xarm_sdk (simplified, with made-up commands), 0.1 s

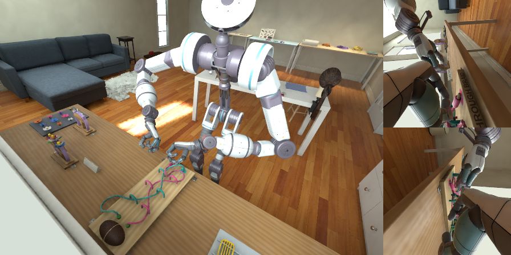R 506 -222 59, 82 -1 -57, 1 100 0, 18, tips 24 31 133, 25 85 135, 9 54 93. L 485 -41 58, 89 -8 -46, -1 98 -18, 0, tips 24 -46 134, 28 -65 136, 9 -54 93. Base. Camera 1014 422 813, -69 -43 -59, -57 82 5
right.set_servo_cartesian([505.8, -221.7, 59.4, 179.5, 55.4, 178.8])
right.set_gripper_position(131)
right.move_thumb(23.8, 31.1, 133.2)
right.move_index(25.2, 85.4, 135.5)
right.move_middle(8.8, 54.2, 92.6)
left.set_servo_cartesian([485.2, -40.5, 57.6, -158.1, 60.5, -160.4])
left.set_gripper_position(0)
left.move_thumb(23.9, -45.9, 133.7)
left.move_index(27.7, -65.2, 135.9)
left.move_middle(8.8, -54.0, 92.5)
base.move(0.0, 0.0, 0.0)

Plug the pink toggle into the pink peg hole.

right.set_servo_cartesian([506.0, -221.9, 59.6, 179.5, 55.4, 178.8])
right.set_gripper_position(132)
right.move_thumb(23.9, 31.0, 133.1)
right.move_index(25.2, 85.2, 135.5)
right.move_middle(8.8, 54.1, 92.6)
left.set_servo_cartesian([485.2, -40.5, 56.6, -158.1, 60.5, -160.4])
left.move_thumb(23.9, -50.9, 133.7)
left.move_index(27.3, -64.8, 135.8)
left.move_middle(8.8, -54.0, 92.7)
base.move(-0.1, 0.0, 0.0)
